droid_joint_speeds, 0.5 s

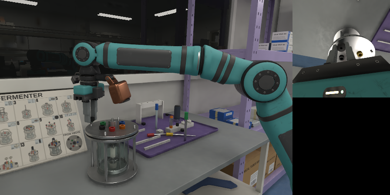R joints -42 25 62 0 92 -165, 684 565 1003, 0 0 -100, 46 -89 0, 24. Base. Camera 18 842 1212, 77 -61 -19, -62 -78 2

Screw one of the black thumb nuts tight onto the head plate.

[0.00, 0.00, 0.02, 0.00, -0.02, 0.00, 1.00, 0.000, 0.000, 0.000]
